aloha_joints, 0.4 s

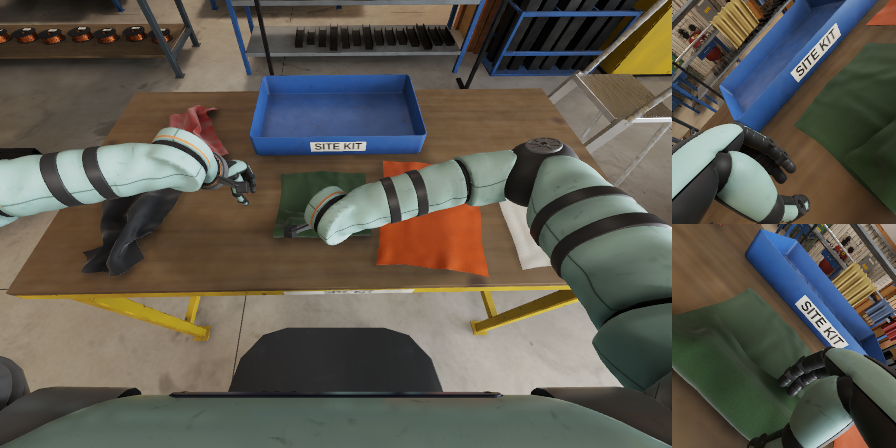R joints 76 26 -88 109 67 -106 139, 413 15 44, 0 0 -100, 100 -1 0, 55, tips 12 5 105, 18 73 106, 3 72 105. L joints 60 69 -66 124 70 -78 95, 447 196 103, -9 -6 -99, -99 8 9, 23, tips 12 -22 104, 18 -57 105, 3 -57 105. Torso joints 303. Base. Head 0 55. Camera 99 1 557, 52 0 -86, 0 -100 0
[1.039, 1.202, -1.147, 2.159, 1.230, -1.370, 1.649, 0.28, 0.012, -0.022, 0.104, 0.018, -0.057, 0.105, 0.003, -0.057, 0.105, 1.323, 0.456, -1.535, 1.907, 1.173, -1.843, 2.432, 0.68, 0.012, 0.005, 0.105, 0.018, 0.073, 0.106, 0.003, 0.072, 0.105, 0.303, 0.000, 0.000, 0.000, 0.000, 0.959]

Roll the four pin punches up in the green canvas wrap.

[1.039, 1.202, -1.147, 2.159, 1.230, -1.370, 1.649, 0.28, 0.012, -0.022, 0.104, 0.018, -0.057, 0.105, 0.003, -0.056, 0.105, 1.303, 0.446, -1.549, 1.889, 1.135, -1.831, 2.430, 0.68, 0.012, 0.005, 0.105, 0.018, 0.073, 0.105, 0.003, 0.073, 0.105, 0.303, 0.000, 0.000, 0.000, 0.000, 0.959]
